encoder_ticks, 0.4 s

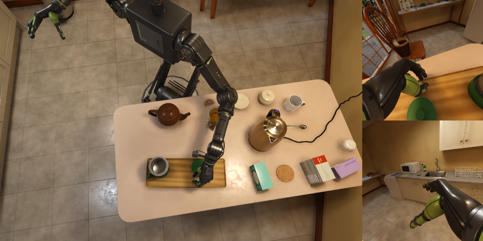R joints 14 118 21 133 72 -54 118, 435 -269 541, 65 41 -63, 70 -64 31, 96, tips 15 -12 123, 21 106 124, 4 106 125, -13 107 122, -28 104 102. L joints 4 53 11 76 56 -47 33, 498 573 83, 34 -33 -88, -73 -68 -3, 14, tips 15 -33 124, 23 -62 125, 6 -62 125, -10 -40 63, -21 -39 57. Torso joints 420. Base. Camera 651 603 1335, -28 -21 -94, -59 81 -1
2208,3393,2289,3560,2862,1430,3394,96,15,-12,123,21,106,124,4,106,125,-13,107,122,-28,104,102,2089,2648,2170,2917,2686,1510,2420,14,15,-33,124,23,-62,125,6,-62,125,-10,-40,63,-21,-39,57,420,0,0,2048

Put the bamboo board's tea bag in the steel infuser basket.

2208,3393,2289,3560,2862,1430,3393,96,15,-12,123,21,106,124,4,106,125,-13,107,122,-28,104,102,2091,2648,2169,2917,2689,1507,2420,3,15,-38,124,23,-56,125,6,-55,125,-10,-40,66,-21,-39,60,420,0,0,2048
